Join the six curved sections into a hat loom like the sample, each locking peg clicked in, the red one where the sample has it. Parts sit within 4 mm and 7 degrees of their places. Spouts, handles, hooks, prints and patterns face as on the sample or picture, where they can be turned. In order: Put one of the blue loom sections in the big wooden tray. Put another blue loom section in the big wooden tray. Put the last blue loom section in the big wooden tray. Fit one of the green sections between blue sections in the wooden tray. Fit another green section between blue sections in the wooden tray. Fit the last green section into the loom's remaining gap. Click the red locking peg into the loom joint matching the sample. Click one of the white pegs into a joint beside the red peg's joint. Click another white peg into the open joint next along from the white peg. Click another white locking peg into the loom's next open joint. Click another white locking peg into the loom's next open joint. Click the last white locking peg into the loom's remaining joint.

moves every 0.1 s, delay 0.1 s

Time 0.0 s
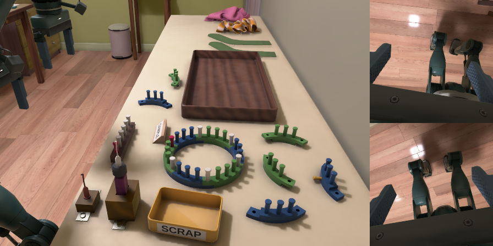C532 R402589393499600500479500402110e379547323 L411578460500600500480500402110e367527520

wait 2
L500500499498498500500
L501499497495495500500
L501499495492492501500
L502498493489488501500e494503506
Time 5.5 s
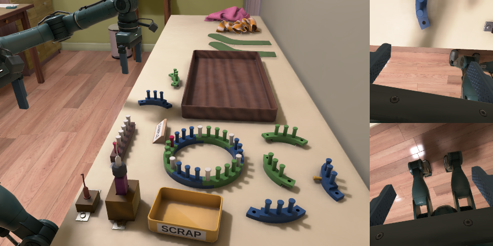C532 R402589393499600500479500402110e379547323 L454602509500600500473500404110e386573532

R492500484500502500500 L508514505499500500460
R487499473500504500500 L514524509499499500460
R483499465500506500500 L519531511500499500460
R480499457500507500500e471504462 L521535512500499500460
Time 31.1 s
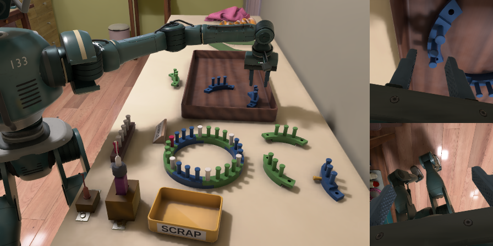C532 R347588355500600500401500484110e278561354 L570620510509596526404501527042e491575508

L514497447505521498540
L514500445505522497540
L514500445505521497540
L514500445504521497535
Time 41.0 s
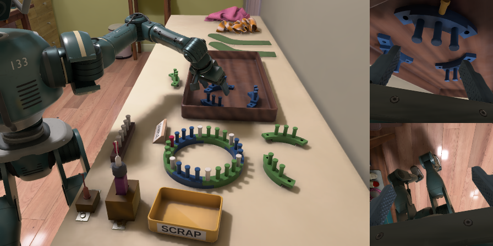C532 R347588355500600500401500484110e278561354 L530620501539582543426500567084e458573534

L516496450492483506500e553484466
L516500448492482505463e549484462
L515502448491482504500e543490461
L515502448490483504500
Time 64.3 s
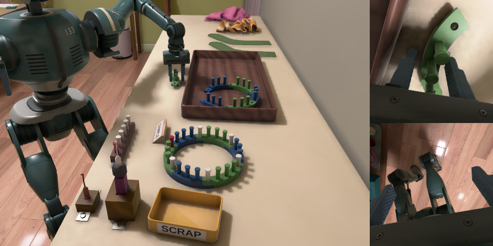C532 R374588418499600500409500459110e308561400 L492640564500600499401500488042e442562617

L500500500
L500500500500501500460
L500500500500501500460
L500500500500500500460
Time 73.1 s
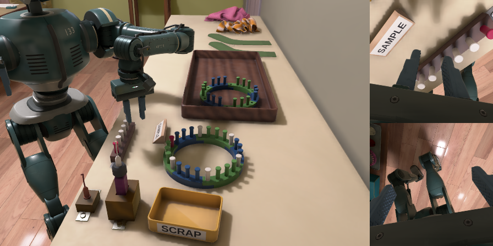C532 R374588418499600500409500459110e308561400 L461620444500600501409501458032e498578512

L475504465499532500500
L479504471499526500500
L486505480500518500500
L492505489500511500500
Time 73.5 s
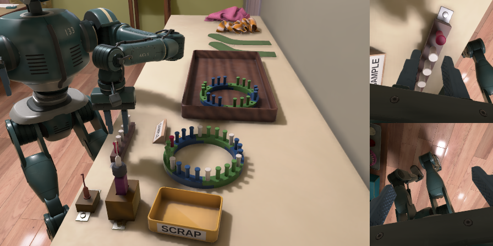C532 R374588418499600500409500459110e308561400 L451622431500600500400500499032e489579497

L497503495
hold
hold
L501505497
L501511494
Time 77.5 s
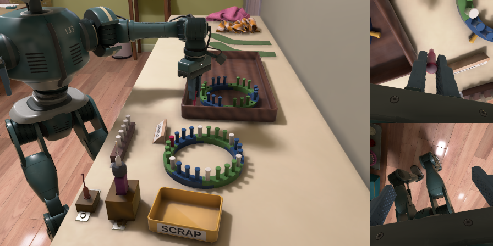C532 R374588418500600500409500459110e307560400 L510614472500600499438499421014e504577545

L544502533501480500500e497499522
L543503533500480499500
L538505530500482499500
L532508525500485500500
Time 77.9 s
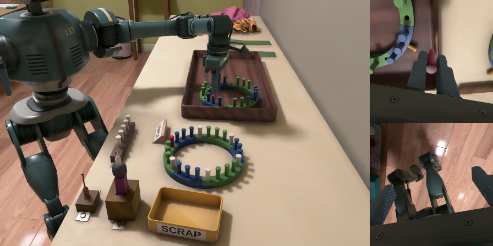C532 R374588418499600500409500459110e308561400 L528615486500600500464500407014e503578555

L521515516500490500500
L511521508500495499500
L504522503
L501519500
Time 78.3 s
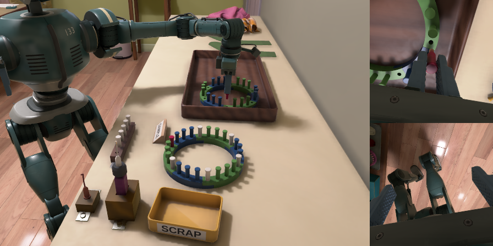C532 R374588418500600500409500459110e308561400 L538621493500600500479500402014e503580559

L500512500
hold
hold
hold
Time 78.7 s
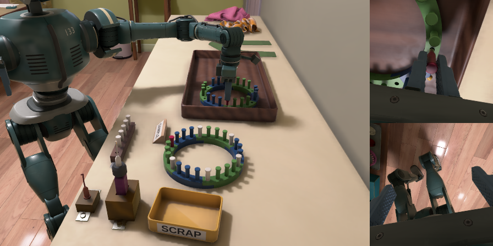C532 R374588418499600500409500459110e308561400 L538627493501600500479500402014e502581560

L499500499
L499502499500500501500
L499504499
L500505500
L500505500
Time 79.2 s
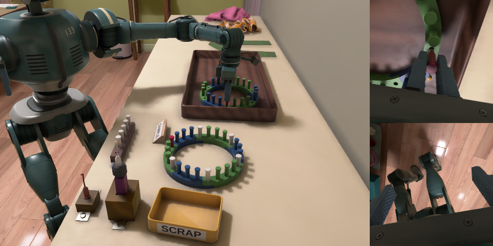C532 R374588418499600500409500459110e308561400 L538628493500600500479500402014e502582560

L500506500
L500506499501500500500
L500506500
L500506500
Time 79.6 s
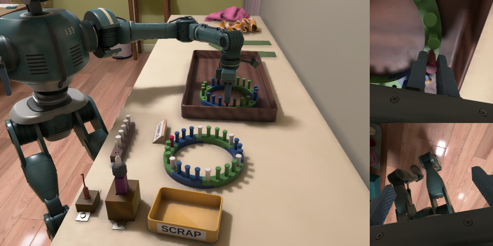C532 R374588418500600500409500459110e308561400 L538629493500600500479500402014e502582560

hold
hold
hold
L499508500
L499512500
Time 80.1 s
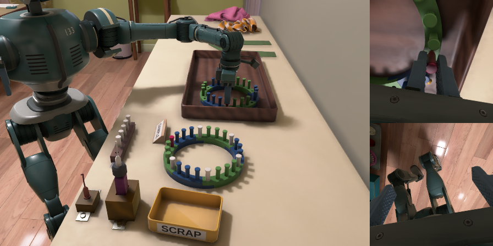C532 R374588418500600500409500459110e308561400 L538630493500600500479500402014e502582559

L500515500
L500517500
hold
hold
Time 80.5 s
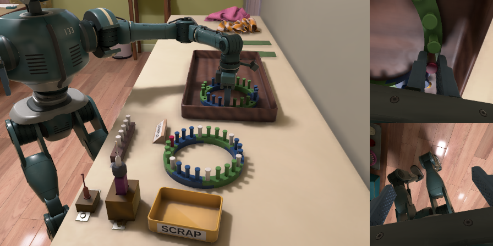C532 R374588418500600500409500459110e308561400 L538632493501600500480500402014e502583560

L500506501
L500501501
L500499501
hold
hold
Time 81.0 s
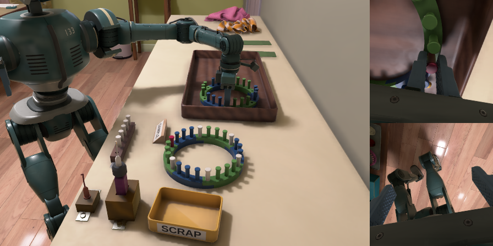C532 R374588418499600500409500459110e308561400 L538632493500600500479500402014e502583560

hold
L500499500500500500518
hold
hold
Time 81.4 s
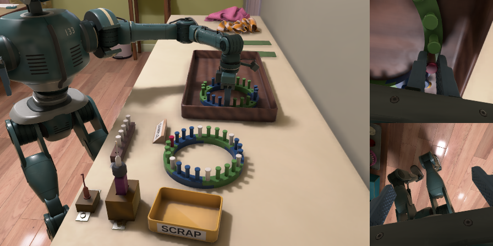C532 R374588418499600500409500459110e308561400 L538632493500600500479500402018e502583560

hold
L500499499
L500492499
L499481500
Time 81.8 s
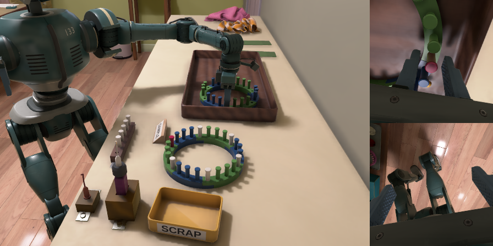C532 R374588418499600500409500459110e308561400 L538632493500600500479500402032e502583560

L495468499500502500500e501488500
L488462496500506500500e500487499
L471472490500514500500e500490499
L455488485500522500500
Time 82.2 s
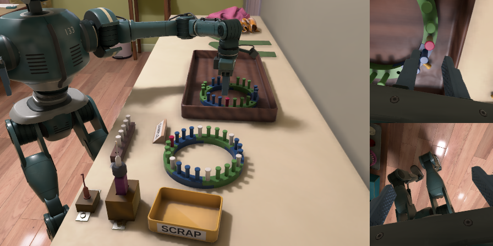C532 R374588418499600500409500459110e308561400 L534618492500600500474500404032e503579559

L447497484500526500500
L445500484500527501500
L445501483500527501500
L445502482500527501500
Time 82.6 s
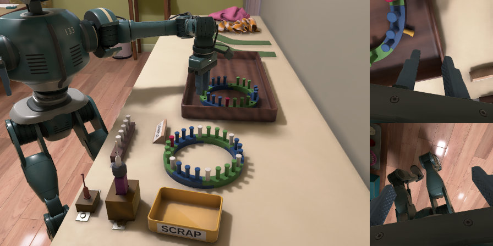C532 R374588418499600500409500459110e308561400 L512617485500600500440500420032e503579559

L445503482500527500500
L445504483500526500500e503500480
L445504483500526501500e503499476
L446505483500526501500e502500470
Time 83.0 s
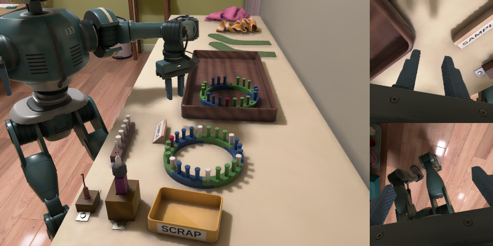C532 R374588418499600500409500459110e308561400 L489618478501600500414501449032e504579552

L446506483500526501500e501501465
L446506483500526501500e499501461
L449505484500525501500
L455506486500522500500
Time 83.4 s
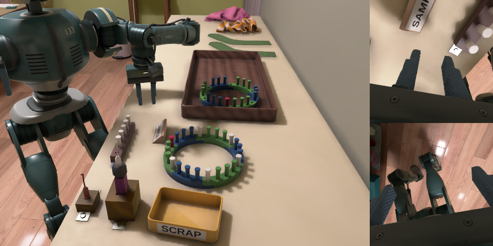C532 R374588418499600500409500459110e308561400 L466620472500600500401500485032e504579538

L468507489500516500500
L480507494500509501500
L491504497500504501500
L497502499
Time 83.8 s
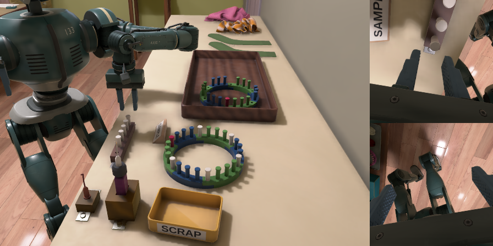C532 R374588418499600500409500459110e308561400 L453623468500600500400500506032e502580525

hold
hold
L501505496
L501511493499500500500
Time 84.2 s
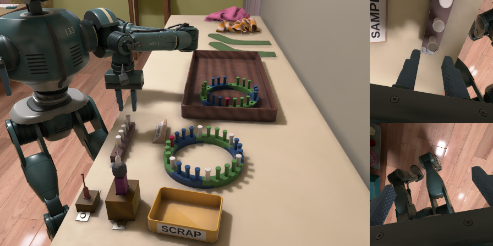C532 R374588418499600500409500459110e308561400 L453623468500600500400500506032e502581524

L500516493
L500517495
L500517497
L500514499
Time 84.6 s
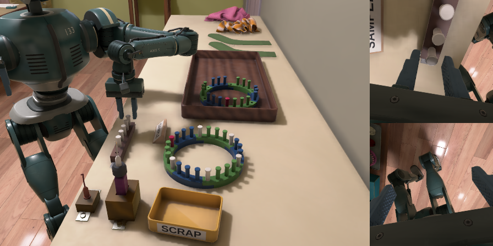C532 R374588418499600500409500459110e308561400 L453630465500600499400500506032e502584523

L500509500
hold
hold
L500500500500500500468
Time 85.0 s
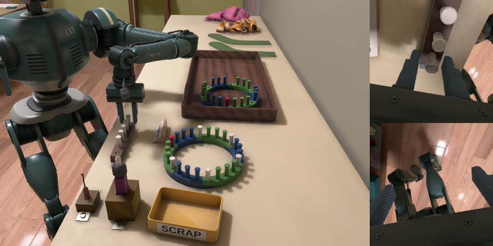C532 R374588418499600500409500459110e308561400 L453633465500600499400500506032e502586523

hold
hold
hold
hold
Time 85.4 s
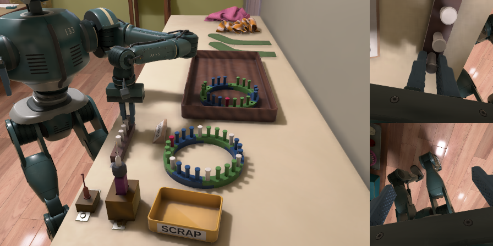C532 R374588418499600500409500459110e308561400 L453633465500600499400500506014e502586523

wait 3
L500491500
L500482500
L500472500
L502467501
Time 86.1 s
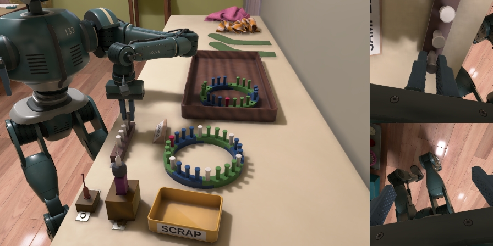C532 R374588418499600500409500459110e308561400 L453629465500600499400500506014e502584523

L514465505500502500500
L529469510500505500500e505485523
L542481515500507500500e506490535
L550493517500509500500
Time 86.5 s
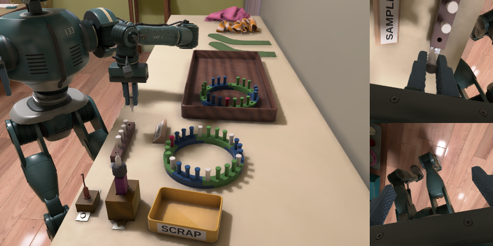C532 R374588418500600500409500459110e307561400 L459616467500600499400500510014e503578527

L554498518500510500500
L554498518500509499500
L554499519501509499500
L553500519501510499500
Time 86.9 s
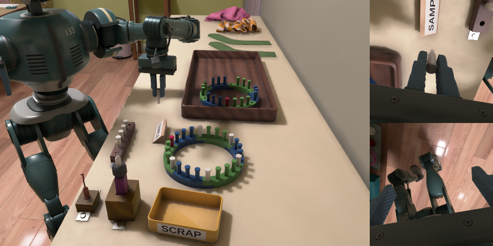C532 R374588418499600500409500459110e308561400 L481613474500600499403500523014e504578544

L553500518500510500500
L553500518500510499500
L554500518500510499500e497498517
L554501518500509499500e498498512
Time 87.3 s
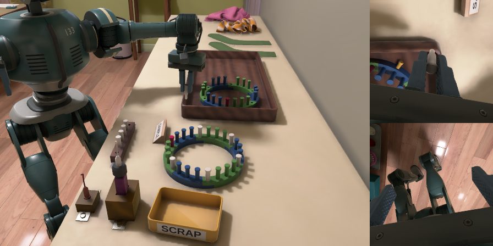C532 R374588418500600500409500459110e308561400 L504613481499600500407500536014e503579554

L553501518500509499500e498498508
L553502518500510499500
L554502518500510499500
L553503518500510500500
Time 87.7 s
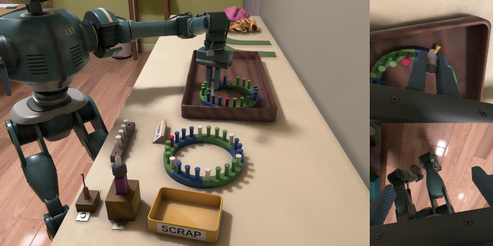C532 R374588418499600500409500459110e308561400 L527614489500600500413500548014e503579558

L553504518500510499500
L552504517500509499500
L549504515500509499500
L542507512500508499500
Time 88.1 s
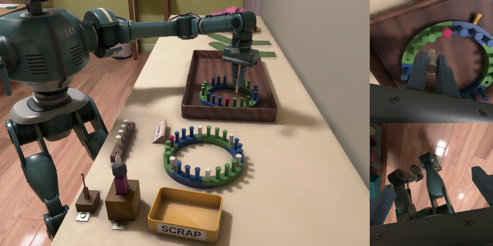C532 R374588418500600500409500459110e308561400 L549615497500600500420500560014e503578554

L528514508500505499500
L515521504500503499500
L506523500
L502520499e500504503
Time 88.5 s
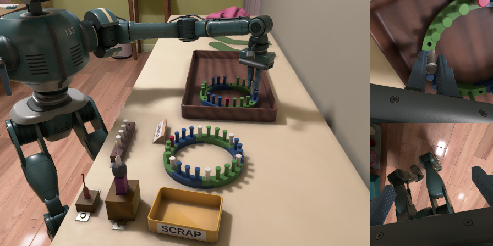C532 R374588418500600500409500459110e308561400 L562621501500600500425500566014e504579547

L500512499
hold
hold
hold
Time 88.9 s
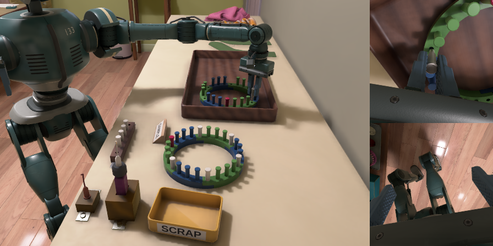C532 R374588418499600500409500459110e308561400 L563626501500600500425500567014e504580548

L500500499
L500501499499500499500
L500502499498500498500
L500503500
L500504500
